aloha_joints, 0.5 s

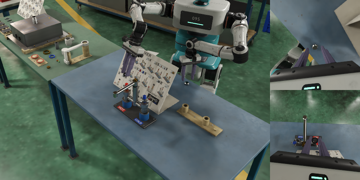R joints 110 18 -110 52 -85 81 -119, 682 -220 274, 32 -17 -93, -48 -88 0, 28. L joints 80 18 -100 124 -105 85 -33, 275 26 54, 0 0 -100, 63 -78 0, 55. Torso joints 375. Base. Camera 1857 405 1168, -72 -35 -61, -43 90 0
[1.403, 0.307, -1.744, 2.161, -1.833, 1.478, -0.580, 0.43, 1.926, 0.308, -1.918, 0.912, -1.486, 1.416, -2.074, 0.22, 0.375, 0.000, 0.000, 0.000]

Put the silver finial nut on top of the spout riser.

[1.403, 0.308, -1.744, 2.161, -1.833, 1.477, -0.580, 0.43, 1.917, 0.207, -1.877, 0.853, -1.467, 1.422, -2.153, 0.14, 0.375, 0.000, 0.000, 0.000]
